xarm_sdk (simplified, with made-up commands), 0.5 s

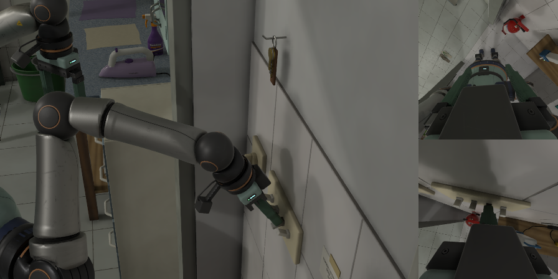R 371 -497 1312, 44 -34 -83, -61 -79 -1, 0. L 280 -43 1448, 0 0 -100, 0 -100 0, 80. Camera -375 -845 2044, 69 47 -56, 56 -83 0
right.set_servo_cartesian([371.1, -497.0, 1311.8, -179.5, -33.9, -38.2])
right.set_gripper_position(0)
left.set_servo_cartesian([280.1, -42.8, 1448.5, 179.9, -0.2, 0.0])
left.set_gripper_position(850)

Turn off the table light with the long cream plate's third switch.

right.set_servo_cartesian([346.0, -470.8, 1340.2, -181.3, -28.1, -31.6])
right.set_gripper_position(425)
left.set_servo_cartesian([281.0, -43.9, 1448.5, 179.9, -0.1, 0.0])
